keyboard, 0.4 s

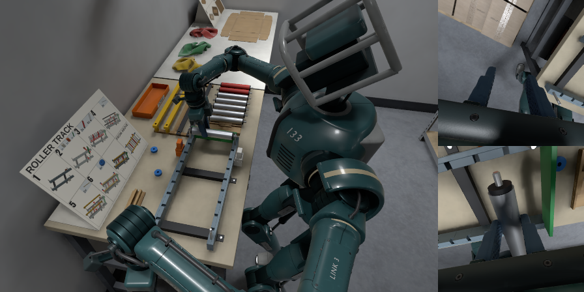R -51 687 781, 20 98 -3, 20 -1 98, 29. L -139 611 221, 0 100 0, -1 0 100, 45. Base. Camera 843, 0 70 71, 100 0 0

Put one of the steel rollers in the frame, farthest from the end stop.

R> a28 f12 s104 x11
